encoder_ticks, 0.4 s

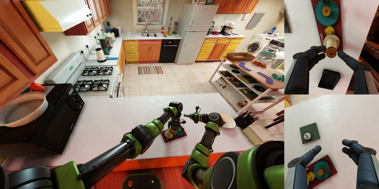R joints 42 7 102 53 -98 61, 548 -449 1070, 56 -11 -82, -21 -98 -2, 54, tips 0 -36 146, 12 35 147, -12 35 147. L joints -49 49 38 31 -112 54, 446 -262 1040, 0 -1 -100, -100 1 0, 30, tips 0 24 145, 12 -23 146, -12 -23 147. Torso joints 800. Base. Camera 131 6 1808, 69 -5 -72, -6 -100 1
2526,2132,3206,2655,931,2744,54,0,-36,146,12,35,147,-12,35,147,1487,2605,2475,2397,779,2661,30,0,24,145,12,-23,146,-12,-23,147,800,0,0,2048

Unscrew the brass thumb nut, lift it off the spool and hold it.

2526,2132,3206,2655,931,2744,55,0,-36,146,12,35,147,-12,35,147,1484,2621,2444,2379,769,2622,31,0,24,145,12,-24,146,-12,-23,147,800,0,0,2048
